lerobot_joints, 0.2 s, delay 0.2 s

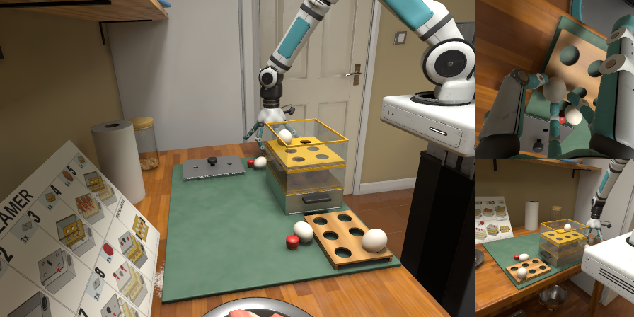R joints 35 36 110 0 34 -95, 468 -285 58, 0 0 -100, 50 86 0, 46, tips 0 -31 147, 111 -36 131, 18 25 147, -19 25 147, -112 -37 130. Torso joints 773. Base. Camera 751 756 459, -14 -91 -38, -99 16 -4
{"j1.pos": 35.0, "j2.pos": 35.8, "j3.pos": 110.1, "j4.pos": 0.1, "j5.pos": 34.2, "j6.pos": -94.8, "grip.pos": 29, "thumb_x.pos": 0.0, "thumb_y.pos": -31.2, "thumb_z.pos": 146.8, "index_x.pos": 111.2, "index_y.pos": -36.1, "index_z.pos": 130.8, "middle_x.pos": 18.4, "middle_y.pos": 25.3, "middle_z.pos": 146.5, "ring_x.pos": -18.5, "ring_y.pos": 25.0, "ring_z.pos": 146.7, "little_x.pos": -112.4, "little_y.pos": -36.6, "little_z.pos": 129.6, "t1.pos": 773.0, "forward.pos": 0.0, "left.pos": 0.0, "turn_left.pos": 0.0}

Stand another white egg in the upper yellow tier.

{"j1.pos": 35.0, "j2.pos": 36.0, "j3.pos": 110.2, "j4.pos": 0.1, "j5.pos": 33.8, "j6.pos": -94.8, "grip.pos": 25, "thumb_x.pos": 0.0, "thumb_y.pos": -25.3, "thumb_z.pos": 146.8, "index_x.pos": 113.3, "index_y.pos": -37.2, "index_z.pos": 128.7, "middle_x.pos": 15.4, "middle_y.pos": 21.4, "middle_z.pos": 146.5, "ring_x.pos": -15.5, "ring_y.pos": 21.0, "ring_z.pos": 146.7, "little_x.pos": -112.4, "little_y.pos": -36.3, "little_z.pos": 129.7, "t1.pos": 773.0, "forward.pos": -0.2, "left.pos": -0.3, "turn_left.pos": 0.0}
